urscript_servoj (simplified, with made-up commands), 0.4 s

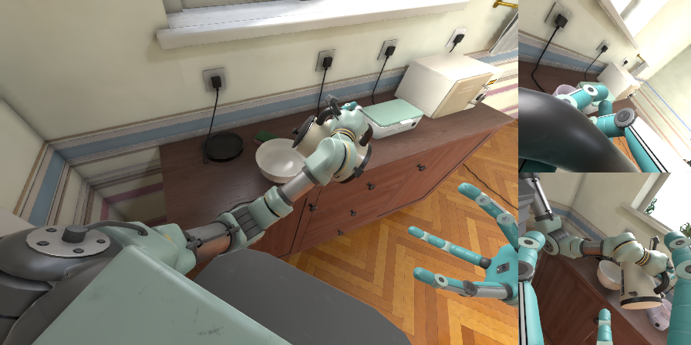R joints 5 45 4 129 -76 68 -159, 360 -152 299, 17 98 0, 98 -17 1, 142, tips 0 -82 147, 71 41 147, -71 41 147. L joints 37 -3 -31 95 132 60 4, 711 32 283, 100 -3 -1, 0 -31 95, 19, tips 0 -32 101, 9 1 147, -10 -5 148. Torso joints 410. Camera 96 34 622, 58 30 -75, 46 -89 0
right: servoj([0.0825, 0.7935, 0.0780, 2.2557, -1.3254, 1.1908, -2.7831])
right: rq_move(0)
right: set_thumb([0.000, -0.082, 0.147])
right: set_index([0.071, 0.041, 0.147])
right: set_middle([-0.071, 0.041, 0.147])
left: servoj([0.6489, -0.0523, -0.5361, 1.6641, 2.3062, 1.0527, 0.0718])
left: rq_move(221)
left: set_thumb([0.000, -0.032, 0.101])
left: set_index([0.009, 0.001, 0.147])
left: set_middle([-0.010, -0.005, 0.148])
set_torso([0.410])

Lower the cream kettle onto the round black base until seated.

right: servoj([0.0808, 0.7937, 0.0793, 2.2569, -1.3250, 1.1906, -2.7833])
left: servoj([0.6433, -0.0363, -0.5058, 1.7023, 2.3519, 1.0576, 0.0958])
left: set_index([0.008, 0.007, 0.145])
left: set_middle([-0.010, -0.003, 0.148])
